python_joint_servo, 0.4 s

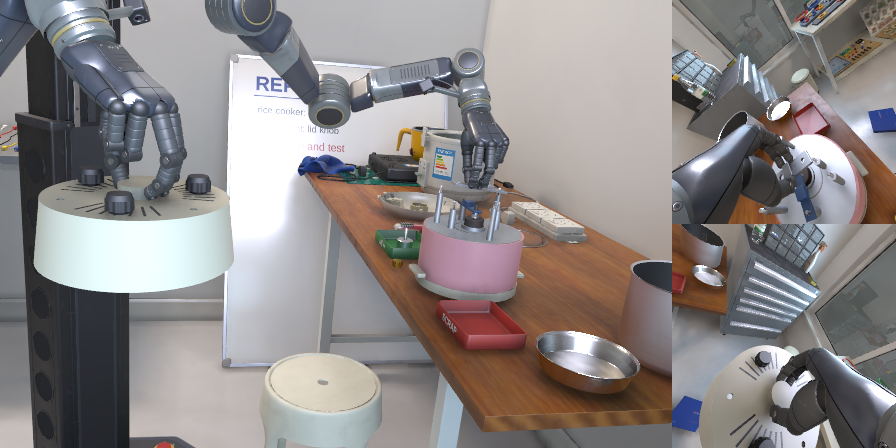R joints 69 42 -54 127 46 -103 12, 408 -267 306, 0 0 -100, 99 15 0, 32, tips 14 23 124, 24 69 125, 6 71 125, -10 43 56, -22 42 51. L joints 76 57 -52 67 76 -89 -63, 462 489 222, 0 1 -100, -77 64 1, 17, tips 15 -30 124, 24 -62 125, 6 -62 126, -10 -40 58, -21 -39 53. Torso joints 639. Base. Camera 927 -674 460, -53 80 -28, 81 58 9
right.servo_j([1.202, 0.740, -0.945, 2.211, 0.804, -1.804, 0.205])
right.gripper.move(0.032)
right.move_thumb(0.014, 0.023, 0.124)
right.move_index(0.024, 0.069, 0.125)
right.move_middle(0.006, 0.071, 0.125)
right.move_ring(-0.010, 0.043, 0.056)
right.move_little(-0.022, 0.042, 0.051)
left.servo_j([1.330, 0.996, -0.899, 1.174, 1.334, -1.561, -1.094])
left.gripper.move(0.017)
left.move_thumb(0.015, -0.030, 0.124)
left.move_index(0.024, -0.062, 0.125)
left.move_middle(0.006, -0.062, 0.126)
left.move_ring(-0.010, -0.040, 0.058)
left.move_little(-0.021, -0.039, 0.053)
torso.move(0.639)
base.move(0.000, 0.000, 0.000)

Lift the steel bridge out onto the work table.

right.servo_j([1.194, 0.748, -0.941, 2.209, 0.807, -1.807, 0.212])
right.gripper.move(0.017)
right.move_thumb(0.017, 0.051, 0.116)
right.move_index(0.022, 0.056, 0.121)
right.move_middle(0.006, 0.058, 0.120)
right.move_little(-0.021, 0.041, 0.052)
left.servo_j([1.419, 1.028, -0.858, 1.092, 1.229, -1.416, -0.869])
left.gripper.move(0.000)
left.move_thumb(0.017, -0.042, 0.121)
left.move_index(0.023, -0.055, 0.123)
left.move_middle(0.006, -0.056, 0.122)
left.move_ring(-0.010, -0.041, 0.057)
left.move_little(-0.021, -0.040, 0.051)
torso.move(0.637)
